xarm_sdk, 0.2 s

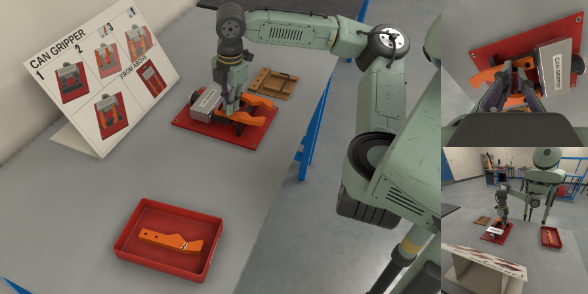R 659 -120 82, 0 1 -100, 100 -9 0, 9. Base. Camera 185 507 712, 45 -55 -71, -79 -62 -2
arm.set_servo_cartesian([659.1, -119.5, 81.7, 179.8, -0.5, 85.1])
arm.set_gripper_position(67)
base.move(0.0, 0.0, 0.0)

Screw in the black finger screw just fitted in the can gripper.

arm.set_servo_cartesian([655.0, -118.7, 81.7, 180.1, -0.2, 54.5])
arm.set_gripper_position(48)
base.move(-0.1, 0.0, 0.0)
